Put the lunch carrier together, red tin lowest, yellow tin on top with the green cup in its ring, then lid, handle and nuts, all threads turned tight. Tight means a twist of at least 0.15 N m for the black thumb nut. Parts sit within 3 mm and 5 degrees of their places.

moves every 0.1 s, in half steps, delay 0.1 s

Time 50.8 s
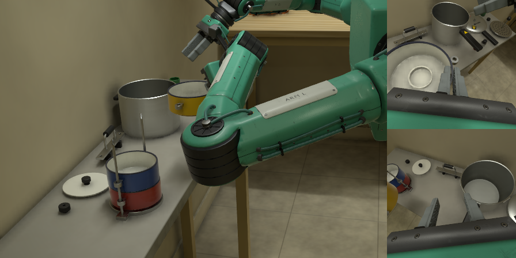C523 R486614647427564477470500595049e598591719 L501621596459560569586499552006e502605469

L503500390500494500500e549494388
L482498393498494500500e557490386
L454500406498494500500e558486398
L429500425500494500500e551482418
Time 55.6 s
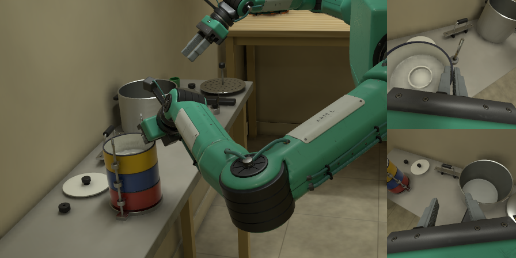C523 R486615650427564478472500596052e598591719 L461641564453560565580498560006e517609441

R490532586500520498500 L508458488500500500524
R488536596500524500500 L511434476500498500500
R490536600500524500500 L513418465498496500530
R490536602500524498503 L516416451498492500500e515454467
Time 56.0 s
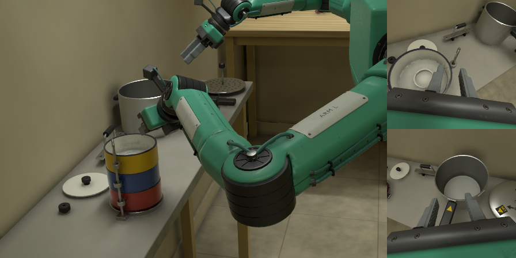C523 R483622668425565489486501599052e605591720 L462631561453560564580498561040e517606439

R488536602500524498500 L515422439498488500505e524452459
R488536600500524498500 L515438423498486500500e538462448
R488536600502524500500 L518454409498486498500e550470442
R490536598502524500500 L520472401498486498500e563476435
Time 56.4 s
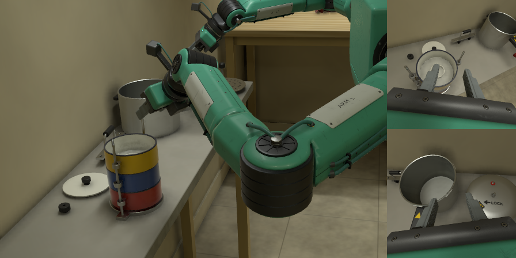C523 R480631693425566503505501600055e610591720 L466615545447561558573498568047e526595426

R490536600502526498503 L522482397498488500500
R490534602500526498500 L522490397498488500500
R490536602500524498500 L522496397498488498503
R490536600500524500500 L520498399498488498500
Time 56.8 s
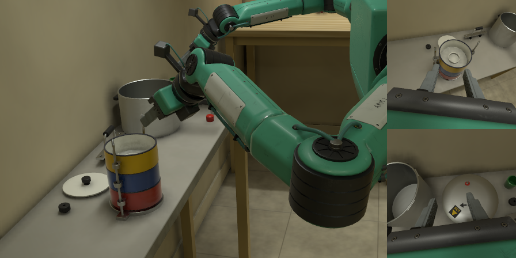C523 R478638711427567515521501598058e610592720 L470613526443562553567499574048e538592415

R490536600502524500500 L520498401498488500500
R490536600502524498500 L520500403498488500500
R490536602500524498503e466510497 L522500405498488498500
R490536602500524498500 L520500409498488498500
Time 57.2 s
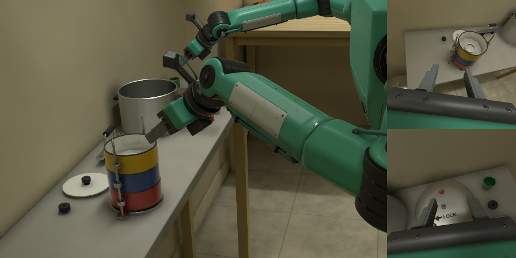C523 R475648736432568528539501592060e604595720 L474613503438564546560499580050e562588402

R490534600502524500500 L518500415498490500500
R492534594502522500500 L515500429498492500500
R492530586500520500500 L512498450500494500500
R493524568 L507498474
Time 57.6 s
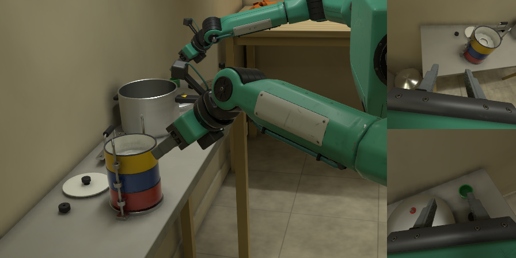C523 R473654753437568538552500585061e599598719 L477613489436564542555500583050e575586399

R494516546
R497504522502502500500
R502498506
hold
